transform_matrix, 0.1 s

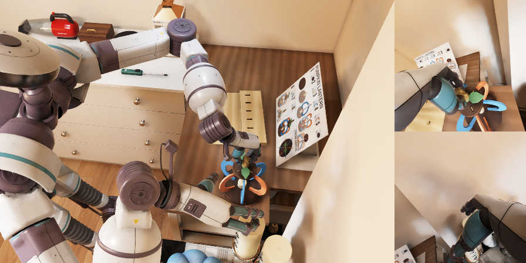R 635 -257 526, 53 53 -66, 69 -72 -2, 119, tips 21 -14 152, 30 130 154, 6 130 155. L 706 60 210, 0 0 -100, -92 -39 0, 14, tips 22 -40 153, 33 -80 154, 9 -69 154. Base. Camera 574 -627 1253, -4 62 -79, 100 3 -3
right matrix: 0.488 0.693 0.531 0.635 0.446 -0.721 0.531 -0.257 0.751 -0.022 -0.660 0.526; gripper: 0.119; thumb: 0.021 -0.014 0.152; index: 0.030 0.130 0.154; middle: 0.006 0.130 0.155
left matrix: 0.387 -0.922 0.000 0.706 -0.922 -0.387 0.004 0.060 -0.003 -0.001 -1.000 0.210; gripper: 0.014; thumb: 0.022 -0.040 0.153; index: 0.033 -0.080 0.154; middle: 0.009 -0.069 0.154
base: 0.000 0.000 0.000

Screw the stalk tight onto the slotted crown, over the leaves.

right matrix: 0.489 0.692 0.531 0.635 0.446 -0.722 0.530 -0.257 0.750 -0.022 -0.661 0.525
left matrix: 0.083 -0.997 0.003 0.705 -0.997 -0.083 -0.005 0.060 0.005 -0.003 -1.000 0.207; gripper: 0.000; thumb: 0.023 -0.054 0.148; index: 0.032 -0.071 0.151; middle: 0.008 -0.063 0.151
